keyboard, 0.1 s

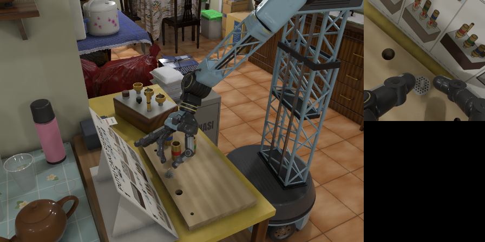R -46 705 824, -34 79 -51, -89 -9 46, 23, tips 0 -24 176, 30 124 157, 0 22 178, -30 125 157. Camera 1595, 0 55 83, 100 1 0

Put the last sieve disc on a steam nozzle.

-
